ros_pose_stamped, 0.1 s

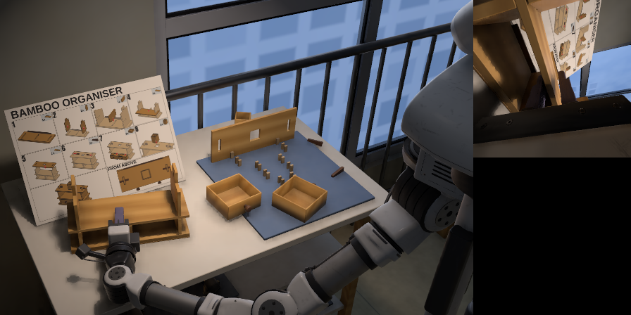R 879 239 70, 78 -62 0, 0 0 100, 23. Base. Camera -92 927 1081, 54 -61 -58, -74 -68 3
pose: {position: {x: 0.8790, y: 0.2386, z: 0.0702}, orientation: {x: 0.637, y: 0.307, z: 0.309, w: 0.636}}
gripper: {position: 0.0226}
base: {forward: 0.0000, left: 0.0000, turn_left: 0.000}

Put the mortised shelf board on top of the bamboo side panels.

pose: {position: {x: 0.8622, y: 0.2516, z: 0.0706}, orientation: {x: 0.637, y: 0.307, z: 0.309, w: 0.636}}
base: {forward: 0.0001, left: 0.0001, turn_left: 0.000}
